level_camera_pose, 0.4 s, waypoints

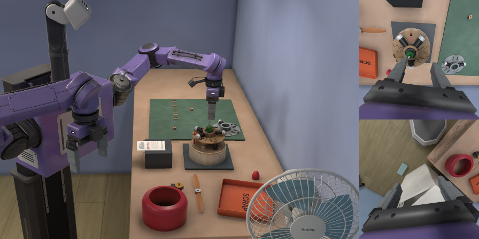R -230 665 1043, 0 100 0, 57 0 82, 94. L 155 802 1641, 0 100 1, 10 -1 100, 63. Base. Camera 1803, 1 45 89, 100 -3 0
R442666511500600500557500582094 L539701660500600501510499600063 B500500500

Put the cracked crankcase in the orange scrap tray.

L537702653500600500497500600063
